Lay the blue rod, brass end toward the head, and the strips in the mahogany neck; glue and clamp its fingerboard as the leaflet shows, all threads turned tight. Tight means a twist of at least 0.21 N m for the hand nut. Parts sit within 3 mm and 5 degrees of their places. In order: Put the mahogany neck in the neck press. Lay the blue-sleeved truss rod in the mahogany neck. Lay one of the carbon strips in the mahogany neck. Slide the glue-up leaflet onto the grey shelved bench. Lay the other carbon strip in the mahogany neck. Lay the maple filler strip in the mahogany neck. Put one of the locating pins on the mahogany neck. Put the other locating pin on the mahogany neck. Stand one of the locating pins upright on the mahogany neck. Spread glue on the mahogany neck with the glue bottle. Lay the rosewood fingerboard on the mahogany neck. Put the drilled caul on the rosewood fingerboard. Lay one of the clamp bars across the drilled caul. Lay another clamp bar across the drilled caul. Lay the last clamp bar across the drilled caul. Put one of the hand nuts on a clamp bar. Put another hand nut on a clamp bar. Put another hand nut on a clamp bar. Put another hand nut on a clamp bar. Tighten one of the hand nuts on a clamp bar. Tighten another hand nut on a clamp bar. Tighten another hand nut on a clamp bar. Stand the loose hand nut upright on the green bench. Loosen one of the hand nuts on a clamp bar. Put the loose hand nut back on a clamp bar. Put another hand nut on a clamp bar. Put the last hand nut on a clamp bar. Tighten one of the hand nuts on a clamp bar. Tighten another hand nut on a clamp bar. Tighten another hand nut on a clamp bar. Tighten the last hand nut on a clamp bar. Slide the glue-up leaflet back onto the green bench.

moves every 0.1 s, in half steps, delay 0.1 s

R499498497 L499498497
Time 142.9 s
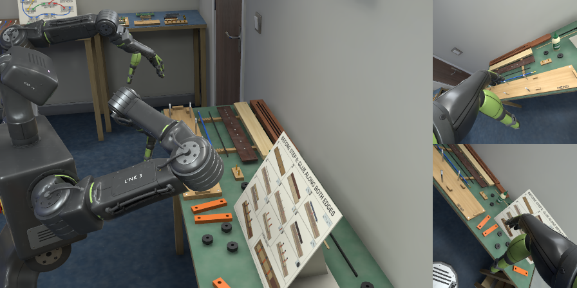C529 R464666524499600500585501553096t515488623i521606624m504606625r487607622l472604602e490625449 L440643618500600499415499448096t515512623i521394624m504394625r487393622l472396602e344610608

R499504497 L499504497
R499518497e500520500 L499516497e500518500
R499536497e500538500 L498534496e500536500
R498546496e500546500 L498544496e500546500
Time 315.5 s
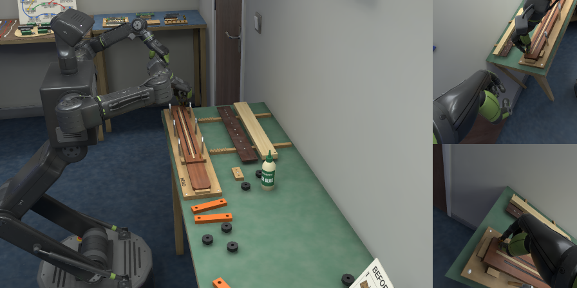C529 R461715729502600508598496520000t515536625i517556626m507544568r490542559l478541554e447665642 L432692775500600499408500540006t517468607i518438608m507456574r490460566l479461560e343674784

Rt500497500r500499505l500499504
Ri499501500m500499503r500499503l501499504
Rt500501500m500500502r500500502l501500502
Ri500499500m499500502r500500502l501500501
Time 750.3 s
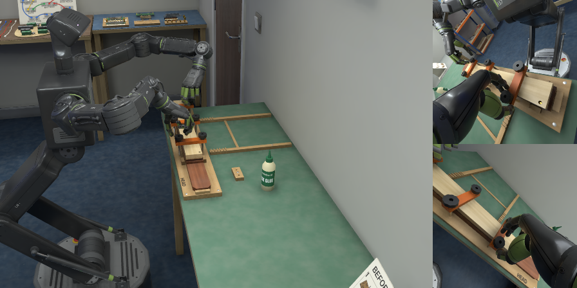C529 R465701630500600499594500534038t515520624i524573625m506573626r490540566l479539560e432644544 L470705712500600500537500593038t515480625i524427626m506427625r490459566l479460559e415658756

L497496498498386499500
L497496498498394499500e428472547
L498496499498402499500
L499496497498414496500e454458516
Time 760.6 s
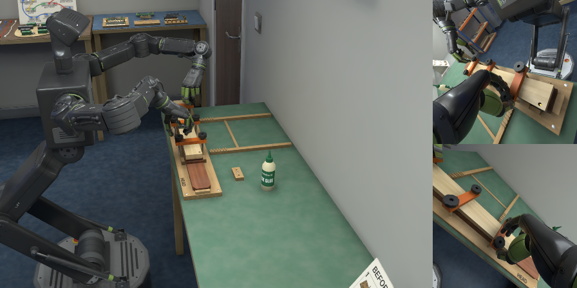C529 R464701630500600499594500534038t515520624i524573625m506573626r490540566l479539560e432644545 L470705712500600499547501588021t521471624i524435625m505434625r490457556l478458551e415659756

L498498499501546498500
L498498499500530500500
Lt486473489i497512496
hold
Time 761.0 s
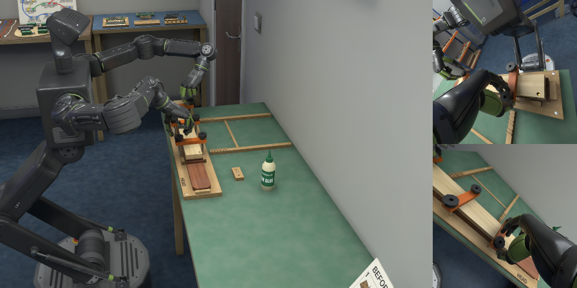C529 R465701630500600499594501534038t515520624i524573625m506573626r490540566l479539560e433644545 L470705712499600499570501572021t521471624i525436625m505434625r490457556l478458551e420658750

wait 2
Lt494480493i499510497m501511496
Lt496493498i500503499m501504499
Lt500501500i500499500m500499500
Lt499503500i499497500m500497500
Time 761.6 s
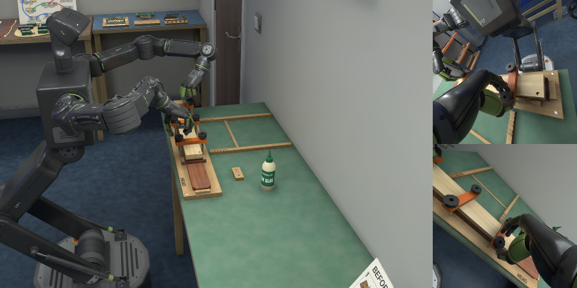C529 R464701630500600499594500534038t515520624i524573625m506573626r490540566l479539560e433644545 L470705712499600499570501571022t522471624i524435625m505434625r490457556l478458551e421658749

Lt498505500i499495500m499495500
Lt495508500i500493500m500492500r500500503l500502504
Lt493507500i500494500m501496500r500501504l500501503
Lt495503500i500497500r500502507l501502505
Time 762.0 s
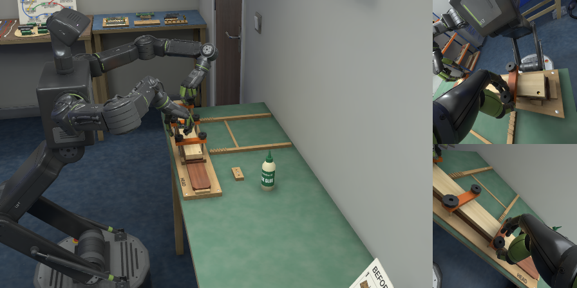C529 R465701630500600499594501534038t515520624i524573625m506573626r490540566l479539560e432644545 L470705712499600499571501571033t520477624i524430625m505428625r490458556l478459551e421658749

Lm501501500r500501504l501501503
Lr500500504l500500502
Li500501500r500500502l500500502
Lr500500502l501501502
Lr500500502l501501503
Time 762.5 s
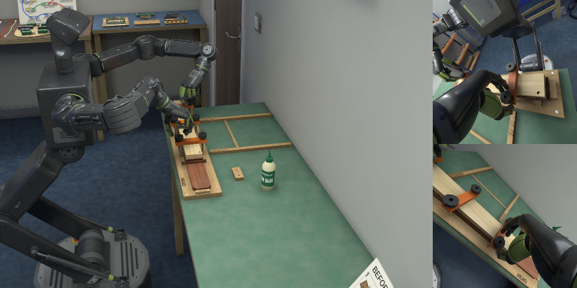C529 R465701630500600499594500534038t515520624i524573625m506573626r490540566l479539560e433644544 L470705712499600499571501570038t515480624i524427625m506427625r490459564l478461557e421658749

R497500501i500499500m500499500 L497496501
R498508499i499500500 L497486501r500501501
R500516500 L497474501501498498500i500499500
R500518500 L494460498501484498500
R497516501 L492454497500466500500e475476524
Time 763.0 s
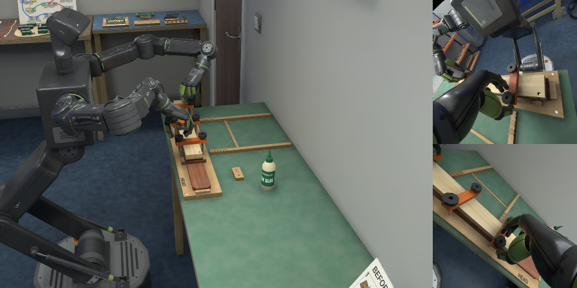C529 R465703630500600499594501534037t515520624i523573625m506572625r490540566l479539560e433645544 L470702712500600499571501571038t515480624i524427625m506427625r490460566l479461560e420657749

R497510501i501500500 L487468499498442499500e457480549
L481488500498420499500e437490569
L478498498498410499500e425492573
L479498496498408499500e421490566
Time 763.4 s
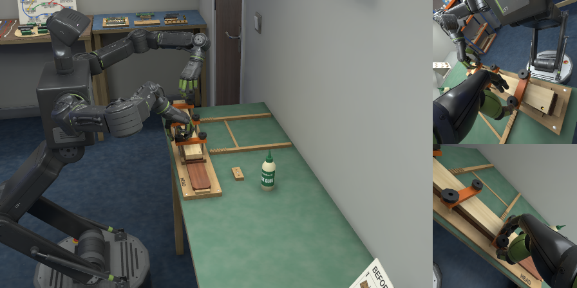C529 R465706629500600499594501534037t515520624i524573625m506572625r490540566l479539560e434646545 L468696712500600500537500593038t515480624i524427625m506427625r490460566l479461560e411653759

L479498496498406499500e419486558
L479498496500406500500e421482547
L482498495498408499500e429474533
L482498495498412499500e438462520
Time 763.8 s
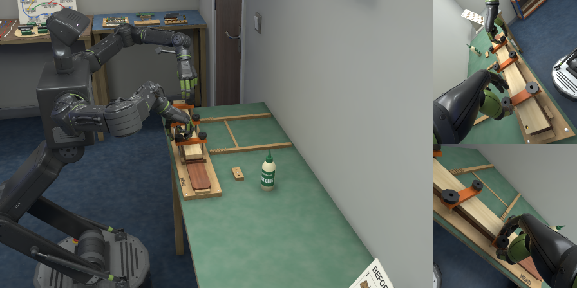C529 R465705630500600499594500534037t515520624i524573625m506572625r490540566l479539560e434646545 L464696711500600500468499595038t515480624i524427625m506427625r490460566l479461560e394650771

L482498495498418499500e452452505
L484498495498422499500
L486498496500424500500
L486498496500426500500
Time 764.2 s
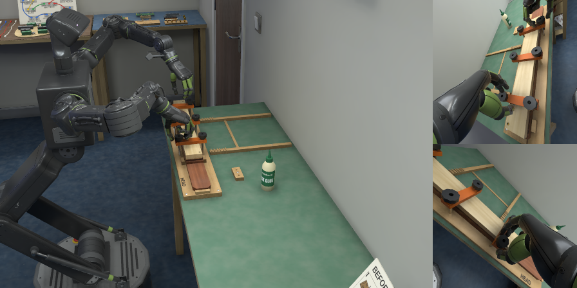C529 R465705630500600499594501534037t515520624i524573625m506572625r490540566l479539560e434646545 L460697710500600500419500559038t515480624i524427625m506427625r490460566l479461560e383641773

L486498496500424500500e510480488
L484496495500418500500
L483498497500410500500
L483496497500406500500
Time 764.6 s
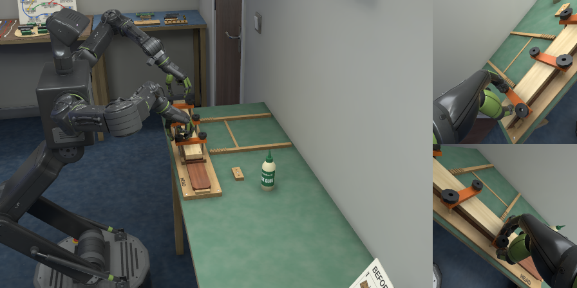C529 R465705630500600499594501534037t515520624i524573625m506572625r490540566l479539560e434646545 L457697710499600500400499505038t515480624i524427625m506427625r490460566l479461560e385634769

L484496495500406500500e554448433
L484498495500406500500e555450424
L483498497500406500500e555460421
L482498498502406501500e552472424
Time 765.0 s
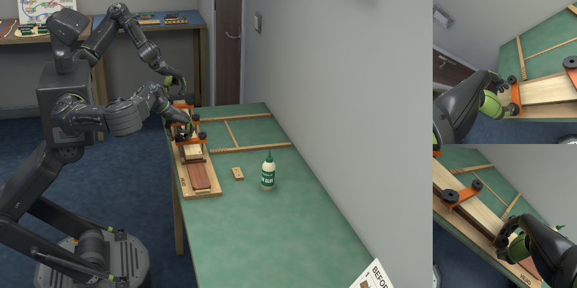C529 R465705630500600499594501534037t515520624i524573625m506572625r490540566l479539560e434646545 L454697709500600500420500440038t515480624i524427625m506427625r490460566l479461560e396624756

L482498498501406503500e548482428
L483500497499406502500e540484433
L483500497499410502500e532486438
L483500497499420502500
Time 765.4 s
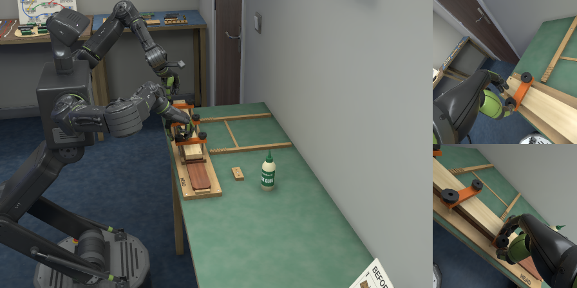C529 R465705629500600499594500534037t515520624i524573625m506572625r490540566l479539560e434646545 L451697709500600500477500403038t515480624i524427625m506427625r490460566l479461560e405619741

L487500499499434502500
L491508499500458500500
L494518501500482500500
L496514502500494500500
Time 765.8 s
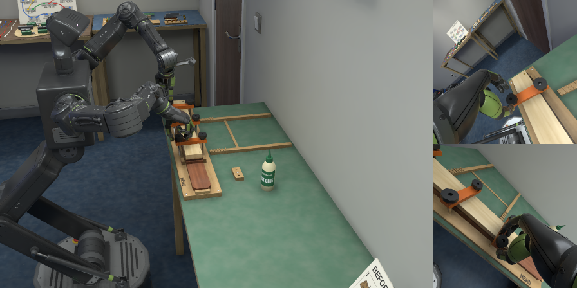C529 R465705629500600499594500534037t515520624i524573625m506572625r490540566l479539560e434646545 L449698708500600500525500403038t515480624i524427625m506427625r490460566l479461560e410619735

hold
hold
L497510501
L497522501499500502500i500501500
